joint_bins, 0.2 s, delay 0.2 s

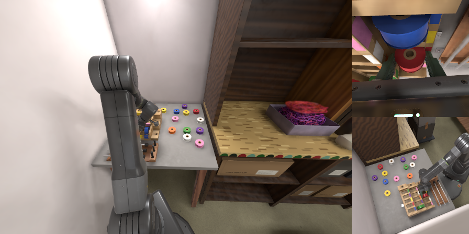R joints 26 37 86 44 54 72, 553 -157 57, 41 42 -81, -81 58 -10, 55. Torso joints 469. Base. Camera -96 -50 619, 66 -45 -60, -56 -83 0

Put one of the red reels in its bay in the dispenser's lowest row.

128 128 128 128 128 128 161 128 128 128 128
